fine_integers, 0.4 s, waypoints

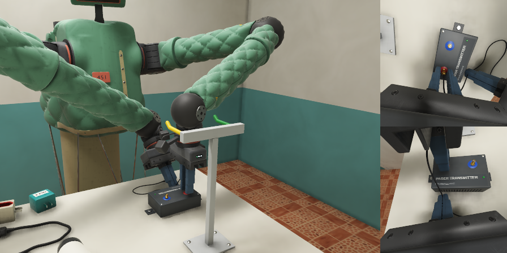R 641 -39 820, 62 6 -78, 9 -100 0, 0. L 717 -51 853, 0 0 -100, -99 13 0, 16. Camera 1289 -499 1220, -75 60 -27, 62 79 2
64061,-3873,82027,-29320,-1338,-10316,17,71749,-5143,85336,20685,-23626,-45,1619

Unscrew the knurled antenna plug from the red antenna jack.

64075,-3852,82013,-29321,-1336,-10315,0,71712,-5122,85351,19584,-24553,-43,504
